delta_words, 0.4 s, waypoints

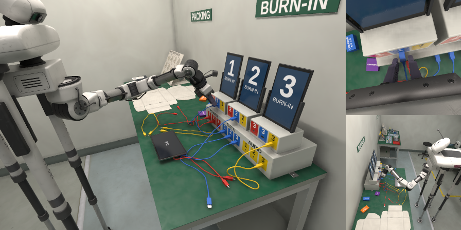R 168 398 901, 49 86 14, 29 0 -96, 24. Base. Camera 546, -4 45 89, 100 10 0

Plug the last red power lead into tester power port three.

R left 26 up 58 near 76 cw 11 B500500500
